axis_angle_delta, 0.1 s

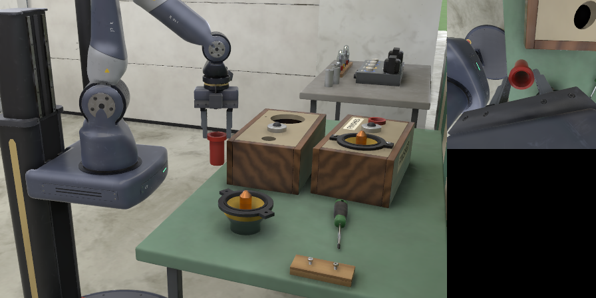R 327 90 167, 0 0 -100, 98 22 0, 50. Base. Camera 673 -1136 575, -24 91 -33, 97 26 0

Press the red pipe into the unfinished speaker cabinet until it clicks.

position: 1.4 1.1 4.6; rotation: -0.15 0.37 -0.92 0.3; gripper: 4.1
base: 0.0 0.0 0.0
